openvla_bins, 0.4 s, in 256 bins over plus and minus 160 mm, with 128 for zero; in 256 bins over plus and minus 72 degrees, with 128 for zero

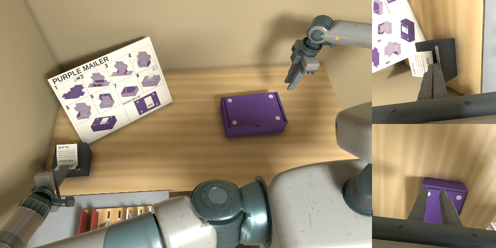R 406 -157 1195, -10 57 82, 10 82 -56, 27. L -435 164 1092, -3 -32 95, 6 94 32, 0. Base. Camera 1081, -3 -56 -83

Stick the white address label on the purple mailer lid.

128 128 128 128 128 128 54 126 112 97 128 128 128 0 128 128 128
